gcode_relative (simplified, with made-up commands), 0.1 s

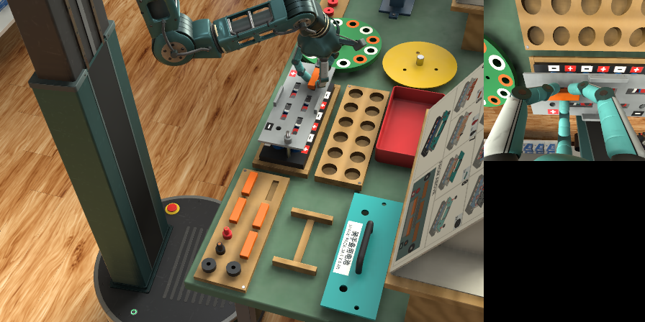R 398 154 103, -4 2 -100, -59 -81 1, 20, tips 0 -18 151, 14 8 150, -19 11 152. Base. Camera 563 -1014 1114, -21 64 -74, 97 22 -8

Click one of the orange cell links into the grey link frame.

G91 G1 X0.5 Y0.4 Z-1.9 A0.0 B0.0 C0.0 S5.3
